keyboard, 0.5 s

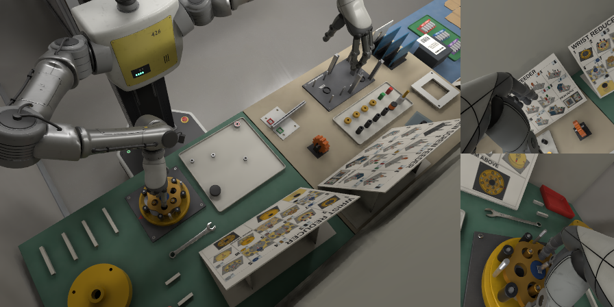R -178 970 365, 0 100 -2, 5 -2 -100, 52, tips 11 5 134, 17 98 135, 7 48 68, -11 47 61. L 334 620 655, 0 100 0, -60 0 80, 104, tips 9 10 133, 25 -112 135, 7 -113 135, -11 -113 131. Base. Camera 1025, 4 88 46, 100 -4 0

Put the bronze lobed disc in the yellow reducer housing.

R> f2 z3 thumb -12 -49 9 index -5 55 11
